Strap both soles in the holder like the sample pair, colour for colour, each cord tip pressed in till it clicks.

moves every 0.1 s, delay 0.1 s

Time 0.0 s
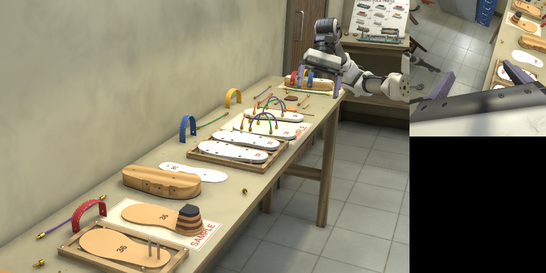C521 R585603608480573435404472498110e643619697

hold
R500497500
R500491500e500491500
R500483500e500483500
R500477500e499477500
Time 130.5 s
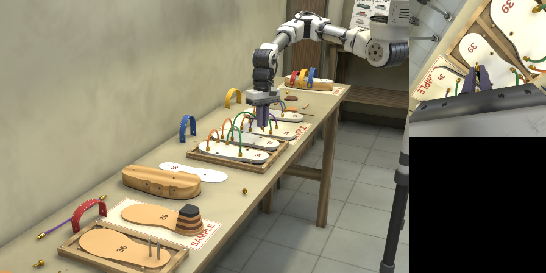C521 R548643639499600500414499449011e595568716

R500499506525491517500
R500501505524491517500e475479469
R501504505522491517500e475488468
R501506504520492516500e475494469
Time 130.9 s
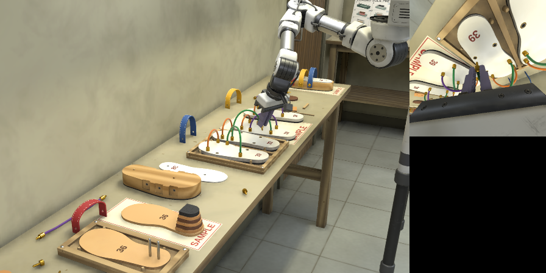C521 R548643642472590534423500437011e585555704

R501507503516494514500
R501507501512495511500
R501506500508497507500
R501505500504498504500
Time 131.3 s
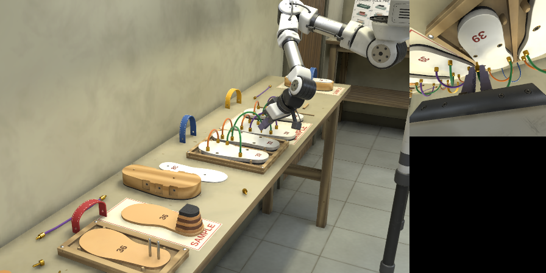C521 R548646643452573548429500430011e576554692

R501503500502499502500
hold
hold
hold
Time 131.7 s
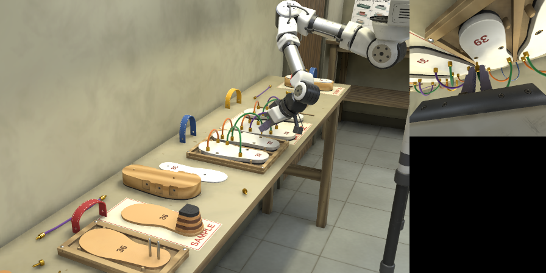C521 R549647643449570550430500429011e573556689

hold
R499504500
R499508501501500499500
R499508501
R499506501
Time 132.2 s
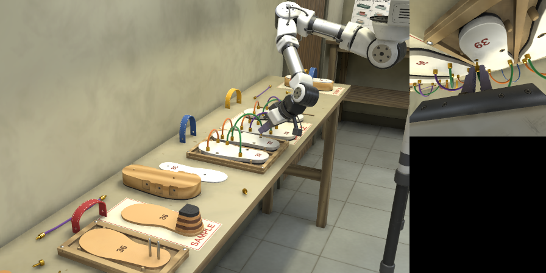C521 R548649643450570550430501429011e573557688

R500505501
R500504500
hold
hold
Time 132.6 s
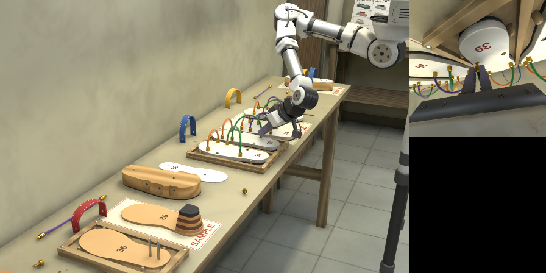C521 R548651643450570551430501429011e572558688

R500501500
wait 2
R500504500
R500507500
R500507500
R500508500
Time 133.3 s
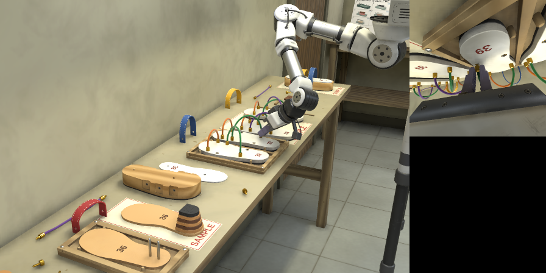C521 R548652643449570551430501429011e572559688

R500509500
R500509500
R500508500
R500509500
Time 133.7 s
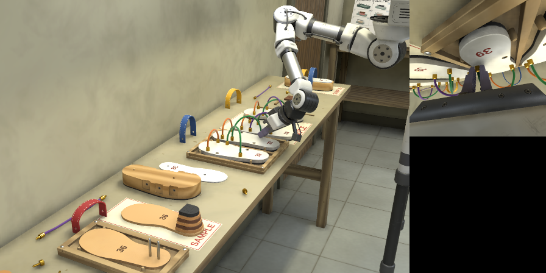C521 R548653643449569551430501429011e571560687

hold
hold
R501505500
R501502500498500497513
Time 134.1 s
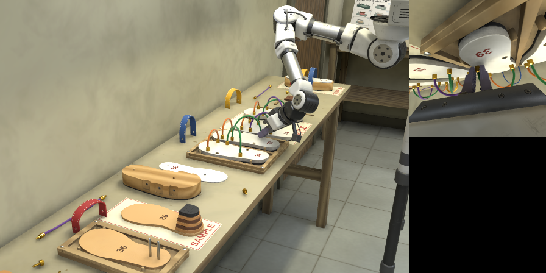C521 R548653643449569552430501429011e571560687

R501501500
hold
hold
R500500499
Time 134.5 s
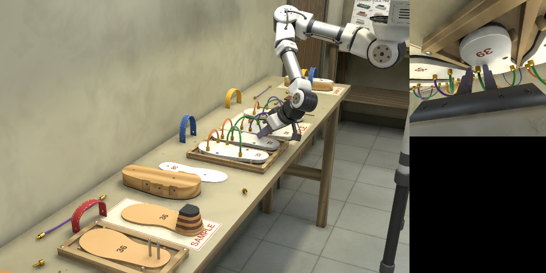C521 R548653643450570551430501429024e571560688

R501498498
R503495497
R506492494
R509488491
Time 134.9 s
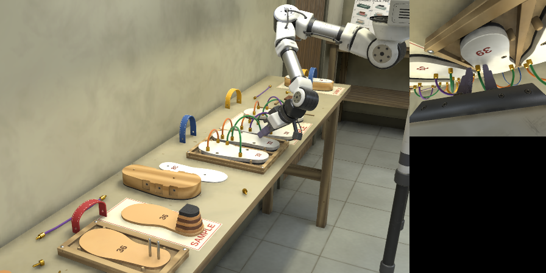C521 R549652643450571550430501429024e571559687

R511483489
R513479488500501500512
R513474492499504499500
R512471499498507498500
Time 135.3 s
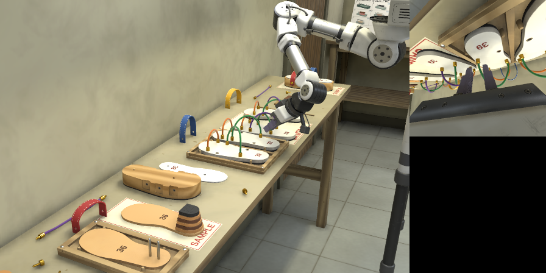C521 R554644637451571551429501430024e571556685

R510470510497511497500
R508472519495516496500
R506477529494521495500e527492534
R505483536492525494500
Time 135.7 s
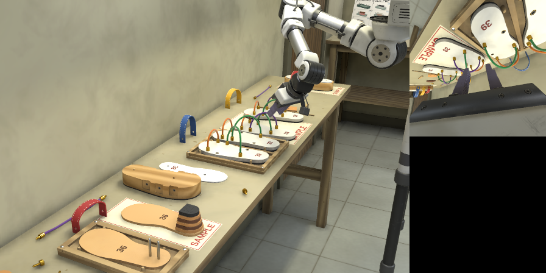C521 R558631643465577554416501445036e577549691

R504491540490528495500
R504497542489529496500
R504500542489529497500
R504501543489529499500
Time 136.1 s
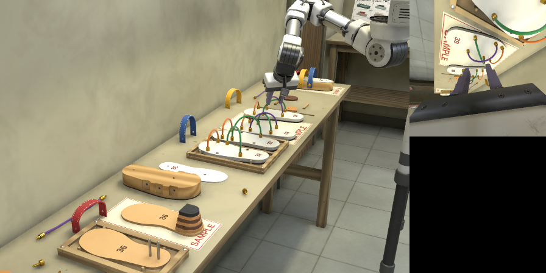C521 R560627660494586550401503484036e593549709

R504501543489529500500
R504500542489529501500
R504500542489530503500
R504500543490529504500
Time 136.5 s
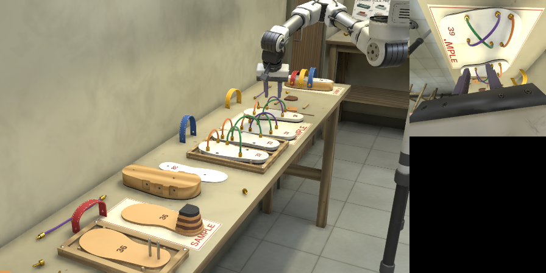C521 R562628679513594533404503528036e612553723

R504500543490529505500
R504500543491529506500
R504500543492529508500e544516511
R504500543493529508500e542514508
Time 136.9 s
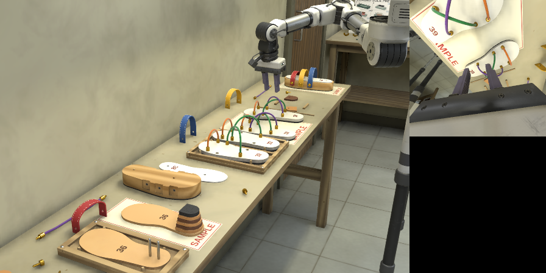C521 R563628698515598512425503566036e632557731

R504500543493529509500e541512505
R504500544495529510500
R504500544496529511500
R504500544497529511500
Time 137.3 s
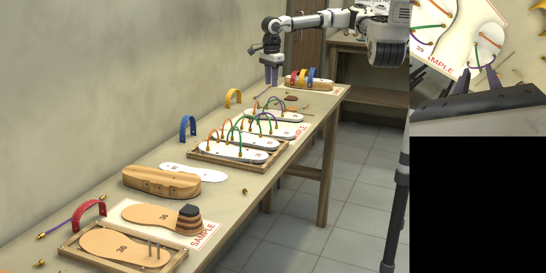C521 R565628717503600498461503592036e650563734

R504500543498529512500
R505500544500529512500
R505500544502529512500
R505500544502529512500
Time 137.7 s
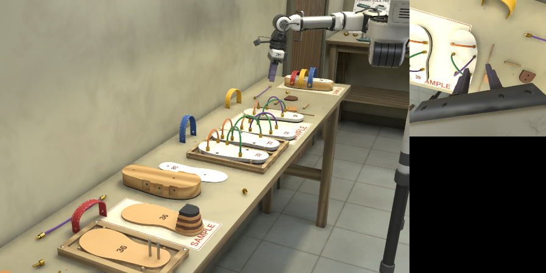C521 R567628736484599499504502600036e665567733

R505500543503529511500
R505500544505529511500
R505499544507529511500
R505499544508529510500e511506497
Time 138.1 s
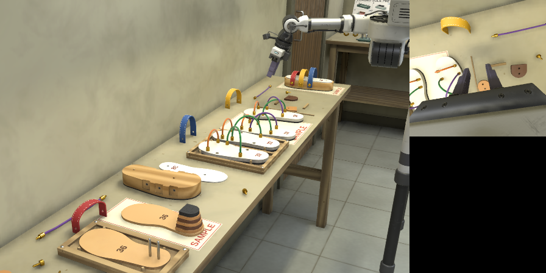C521 R569628756470594515547501589036e675570731

R505500543508529509500
R506500543509529508500
R506500543511529507500
R506499543511529506500
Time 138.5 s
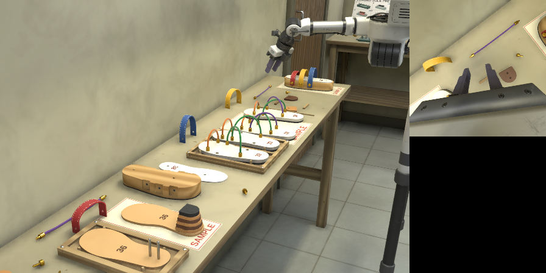C521 R572628775471587540580499560036e677572730

R505500543512529505500
R505500543513529504500
R505501543513529503500
R506504542512529501500
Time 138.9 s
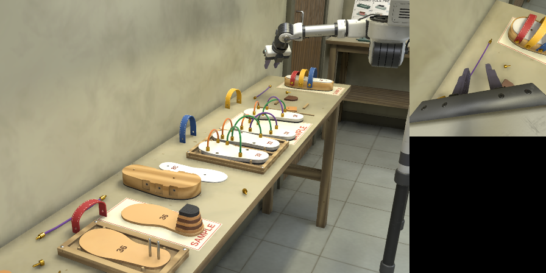C521 R574628794488576564598498521036e670573732

R506512540512528500500
R505520538512526499500
R505530534510524498500
R505538531509521497500
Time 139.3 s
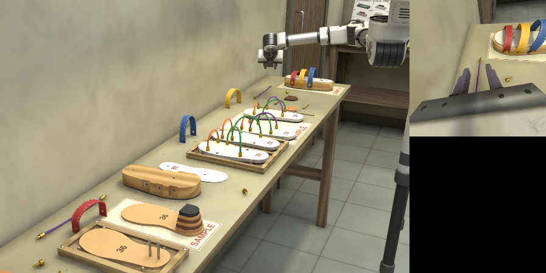C521 R576634811517563576598498480036e653579735

R504543527507517497500
R504544523505513497500e455526490
R504537517503508498500e462517491
R503527513502504499500
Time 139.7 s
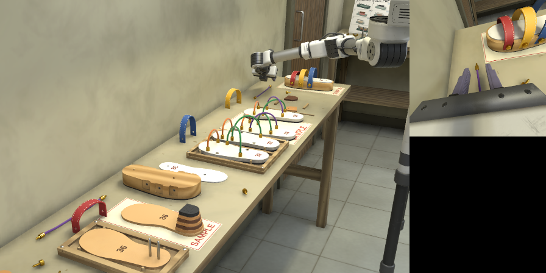C521 R579652822537554575591497458036e632591732

R502517508501502500500
R501511504
R500505502
hold
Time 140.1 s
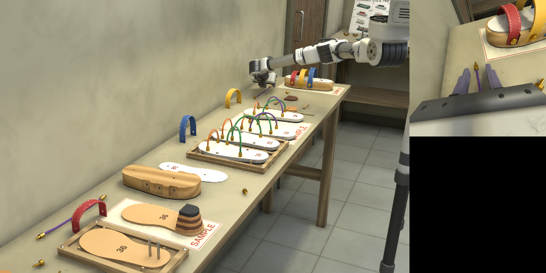C521 R580659826539553575589498455036e624595730

R500500500
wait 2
R500500501500500500488
R500500504
R500500505501499501500
R501501505
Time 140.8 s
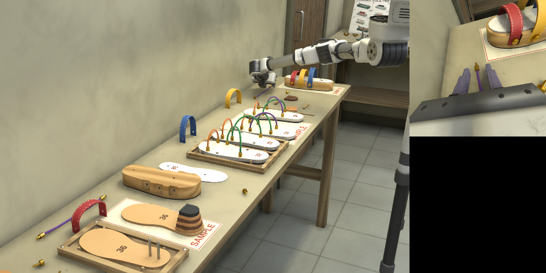C521 R580659827539553575589498455029e623596729

R502501505500499501500
R500503504
R500504503
R500504501
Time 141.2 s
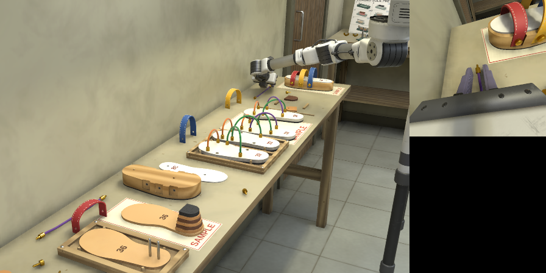C521 R580660829537553576590499456024e623596729

R501504502
R501504502
R500505502
R500500500
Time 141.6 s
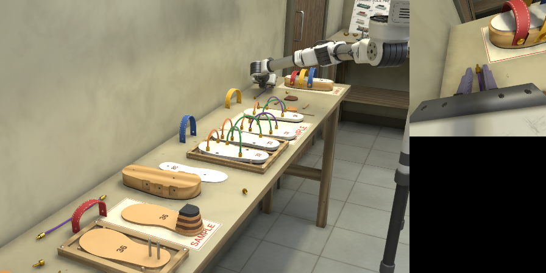C521 R580661829537553576590499456024e621598728

hold
hold
hold
hold
hold
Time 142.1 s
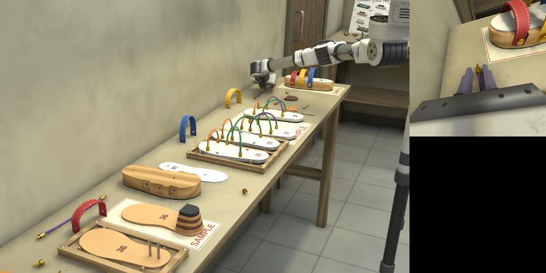C521 R580661829537553576590499456024e622597728

R499501499501500501476
hold
hold
R499501499
hold
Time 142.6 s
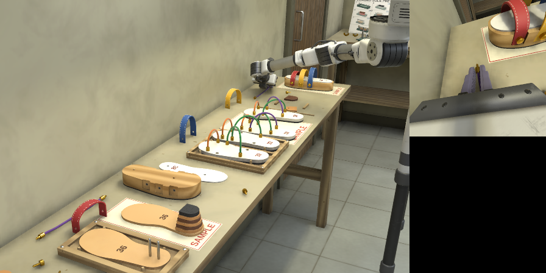C521 R580661829537553576590500456011e622597729

hold
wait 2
R500497499
R501493497
R502484495
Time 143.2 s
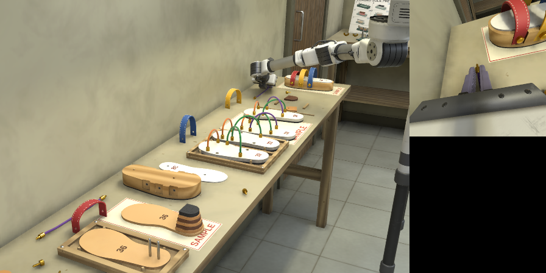C521 R580661829537553576590500457011e623597729

R502478493499499501500
R501471489496497502500
R500467484494496502500
R499460479492494503500
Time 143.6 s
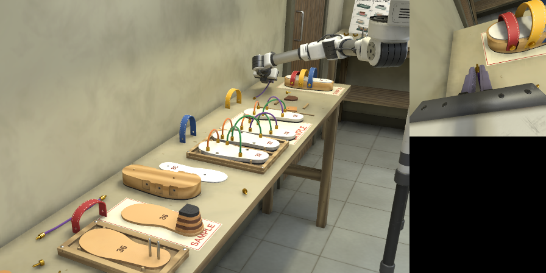C521 R580652825534556576591501458011e631590732

R498455475489492504500
R497450471487490505500
R496448468486489504500
R495448466485487503500
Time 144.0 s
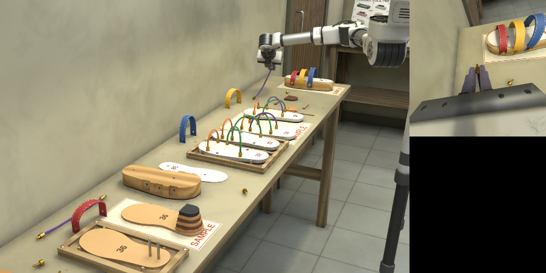C521 R580633815522568570595501469011e647577735

R494448465484486503500
R494447464486485502500
R494448463488485501500
R493453461489484501500
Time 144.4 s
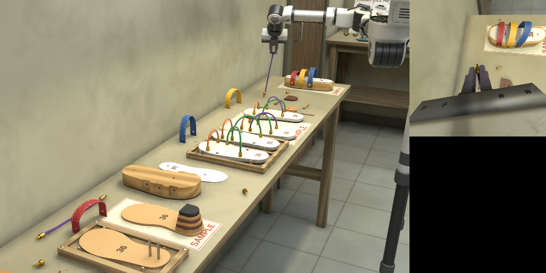C521 R578610800507582556599500489011e658564734

R493458459491483500500
R494464456492482499500
R494470453492481499500
R493479450492479498500
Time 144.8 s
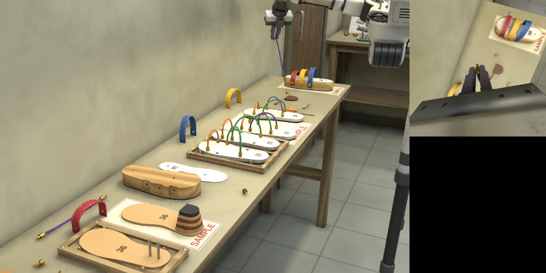C521 R575592782494589545599500513011e664556731

R492485446492478497500
R491492443492476497500
R491497440492475496500
R491501439492475495500
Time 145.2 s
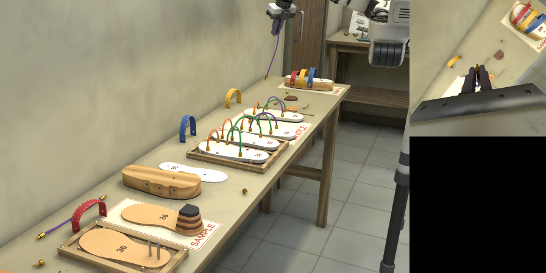C521 R572585759485594531589500545011e667553730

R490502438492474494500
R489502438492474493500
R489502438493474493500
R488502437494474493500e477488500
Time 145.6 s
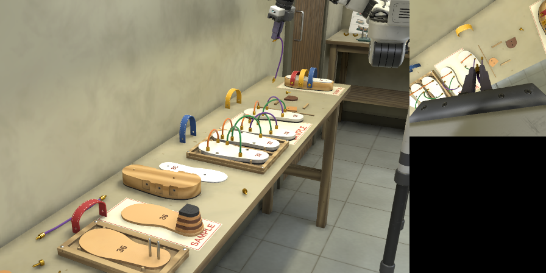C521 R568585733485598514566499575011e664554731

R488503437495474492500e472483498
R488502438496474491500e464489499
R488502438496474491500
R488502439497475491500
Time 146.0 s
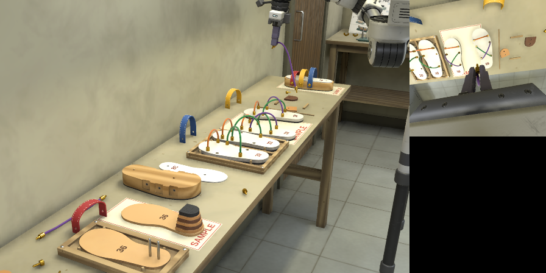C521 R564586706493600503533499595011e651549730

R488502438498475491500
R488502438499475491500
R488502439500475491500
R488503439501475492500
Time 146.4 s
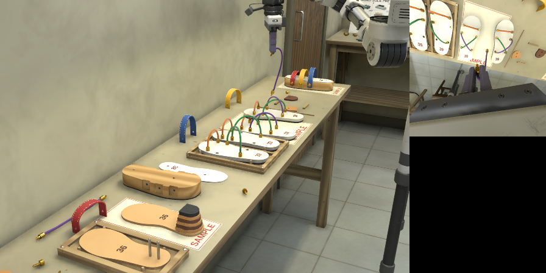C521 R559587679507600500495500600011e629545727

R488504439502475492500
R488505439503476492500e438498466
R488507440503477492500
R488510444503478493500
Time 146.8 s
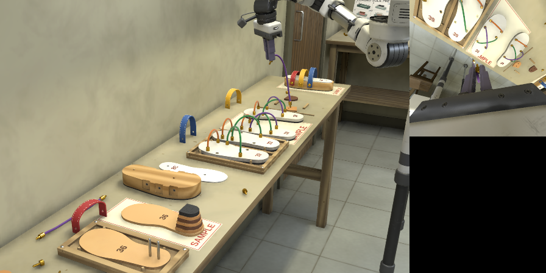C521 R554588652518598509458500591011e602543714

R490510448503479495500
R492510455503482496500
R493509462503485497500
R494509470503488497500
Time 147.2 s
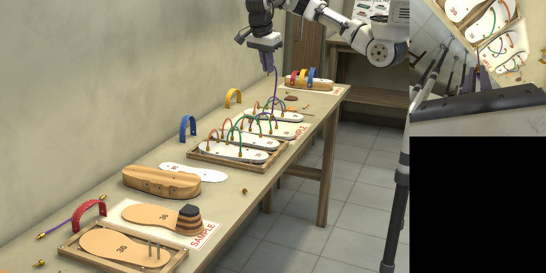C521 R549593629522595520432500573011e582543695

R495508477502491498500
R497506484501494499500
R498504490501496499500
R499501495
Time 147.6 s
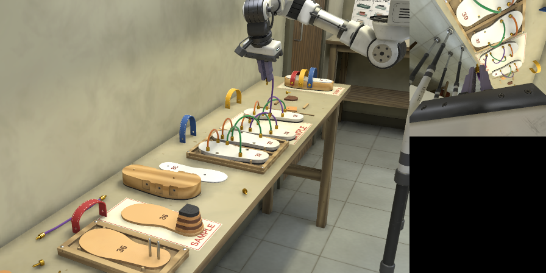C521 R547596618522594527422500563011e574545684

hold
hold
hold
hold
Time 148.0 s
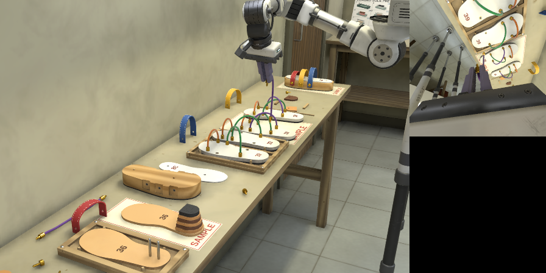C521 R547597617522593528421500561011e573545682

hold
hold
hold
hold
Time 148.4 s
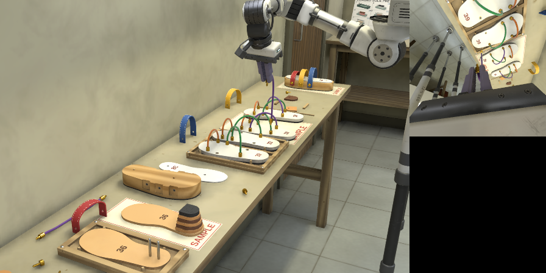C521 R547597617522593528421500562011e573545682

hold
hold
hold
hold
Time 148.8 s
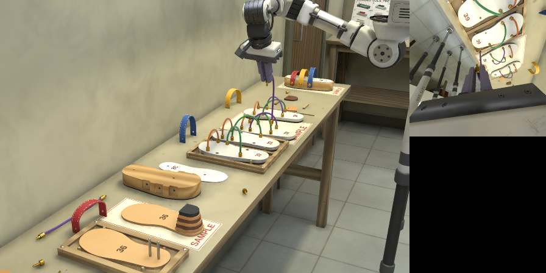C521 R547597617522593528421500562011e573545682

hold
hold
hold
hold
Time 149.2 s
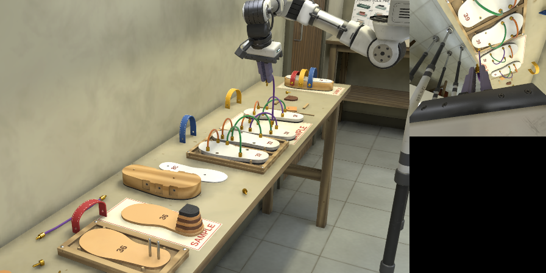C521 R547597617522593528421500562011e573545682

hold
hold
hold
hold
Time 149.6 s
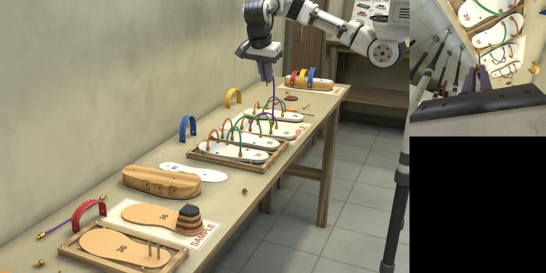C521 R547597617522593528421500562011e573545682

hold
hold
hold
hold
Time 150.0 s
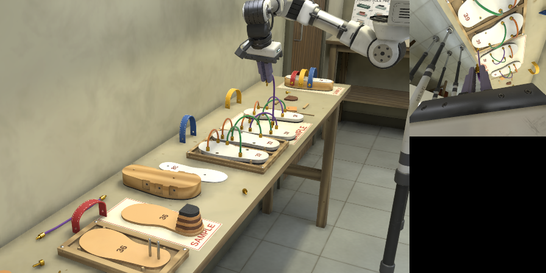C521 R547597617522593528421500562011e573545682

R500502500
R500503500
R500506500
R500508500
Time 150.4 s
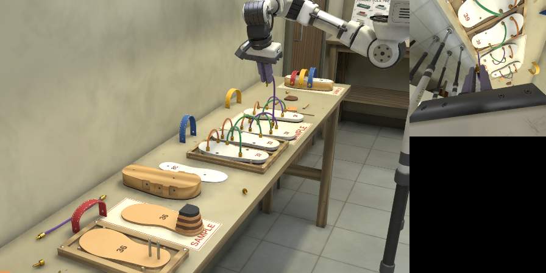C521 R547597617522593528421500562011e573545682

R500510500
R501512499
R501512499
R500512499500499501500
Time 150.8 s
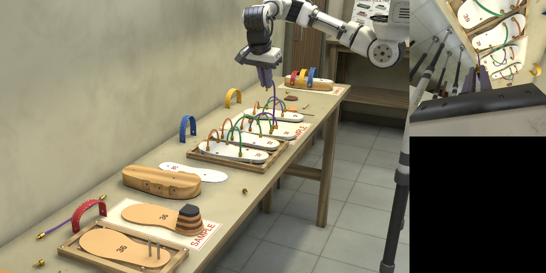C521 R547602617522593528421500562011e572547682

R500512500
R501512500
R500512500
R501513500
